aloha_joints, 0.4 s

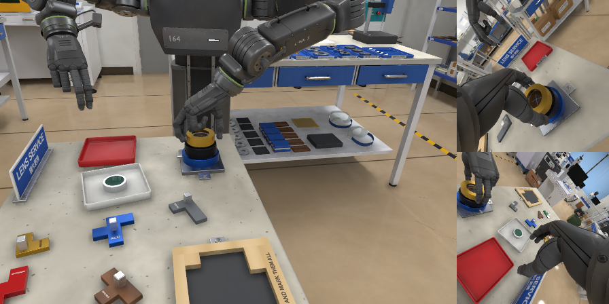R joints 113 54 -115 107 -95 46 -153, 552 -181 147, 0 0 -100, 87 50 0, 58, tips 13 4 105, 20 74 106, 5 75 105, -8 34 55, -18 33 50. L joints 96 33 -107 89 118 -46 -41, 534 50 68, 0 2 -100, -12 99 2, 64, tips 12 -1 105, 20 -78 105, 6 -78 105, -8 -34 55, -18 -33 50. Torso joints 656. Base. Camera 1191 106 381, -88 0 -47, -1 100 3
[1.671, 0.584, -1.870, 1.548, 2.063, -0.805, -0.709, 0.80, 0.012, -0.001, 0.105, 0.020, -0.078, 0.105, 0.006, -0.078, 0.105, -0.008, -0.034, 0.055, -0.018, -0.033, 0.050, 1.979, 0.936, -2.004, 1.868, -1.655, 0.807, -2.665, 0.72, 0.013, 0.004, 0.105, 0.020, 0.074, 0.106, 0.005, 0.075, 0.105, -0.008, 0.034, 0.055, -0.018, 0.033, 0.050, 0.656, 0.000, 0.000, 0.000]

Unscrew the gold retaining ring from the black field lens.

[1.570, 0.380, -1.742, 1.140, 2.296, -1.358, -1.557, 0.67, 0.012, -0.008, 0.105, 0.020, -0.070, 0.105, 0.006, -0.071, 0.105, -0.008, -0.034, 0.054, -0.018, -0.033, 0.050, 1.982, 0.937, -2.003, 1.869, -1.653, 0.810, -2.665, 0.72, 0.013, 0.004, 0.105, 0.020, 0.074, 0.106, 0.005, 0.075, 0.105, -0.008, 0.034, 0.055, -0.018, 0.033, 0.051, 0.655, 0.000, 0.000, 0.000]
